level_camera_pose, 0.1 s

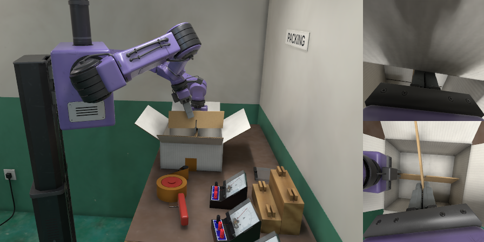R 40 398 1250, 33 94 5, 16 0 -99, 7. L 79 516 1370, -1 100 -3, 100 0 -9, 7. Base. Camera 601, 0 32 95, 100 -1 0
R510599563533594505516500401007 L520629592499600497600500491007 B500500500

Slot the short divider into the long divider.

R508598562534594505522497403005 L519628593500600497600500491007
